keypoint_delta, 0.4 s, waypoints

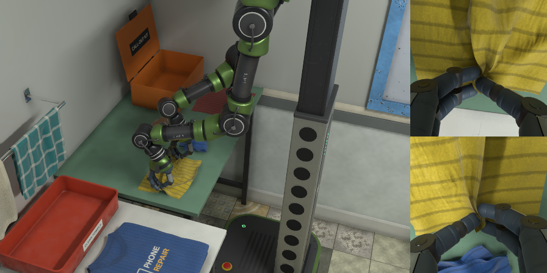R -90 1375 1678, -9 100 3, -94 -9 34, 0, tips 0 -7 142, 12 7 144, -12 8 144. L -161 1375 1494, -7 100 3, 94 7 -34, 0, tips 0 5 141, 12 -7 144, -12 -7 144. Base. Camera 1401, 1 60 80, 100 -1 0

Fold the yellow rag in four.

R510454502459496516461488516t500512494i500491496m500490495 L512464492455496516457488516t500490495i500510496m500512495 B500500500
